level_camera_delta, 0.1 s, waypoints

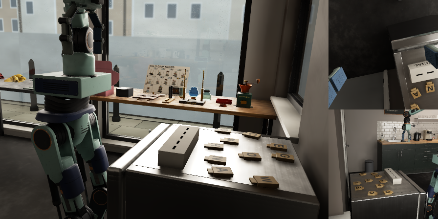R -214 29 760, 0 100 0, 26 0 97, 138. Base. Camera 1205, 1 22 98, 100 -4 0

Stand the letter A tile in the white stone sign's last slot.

R500501500 B504512490
